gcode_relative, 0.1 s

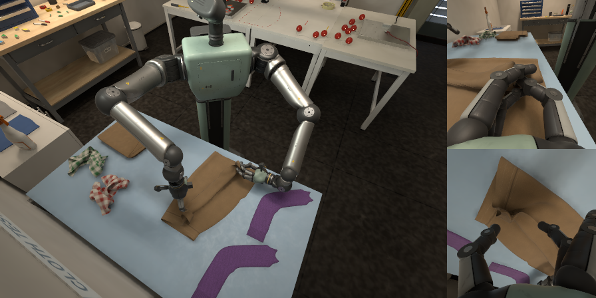R 574 -254 923, 1 -1 -100, -100 2 -1, 66, tips 0 -47 146, 23 103 129, 0 37 147, -23 102 129. L 433 53 876, -64 -76 -14, -75 65 -12, 0, tips 0 0 140, 23 14 139, 0 -13 150, -23 12 140. Base. Camera 996 -150 1824, -59 12 -80, 19 98 0

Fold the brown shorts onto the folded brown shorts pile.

T1 G91 G1 X3.6 Y-1.0 Z0.0 A0.0 B0.2 C3.6 S56.2
T1 M100 (thumb) 0.0 2.4 0.0
